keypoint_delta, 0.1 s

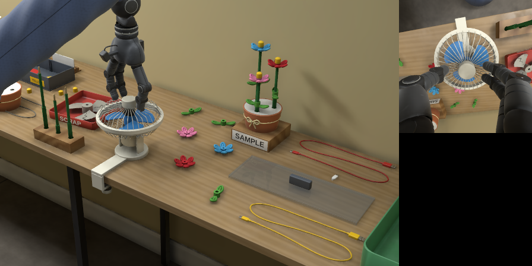R -181 727 1498, 0 100 0, -67 0 74, 74, tips 0 -48 177, 15 47 178, -15 49 178. Base. Camera 903, 1 49 87, 100 -1 0

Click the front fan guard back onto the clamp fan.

R499480500518499481484499519t500487499i500513499m500511500 B500500500
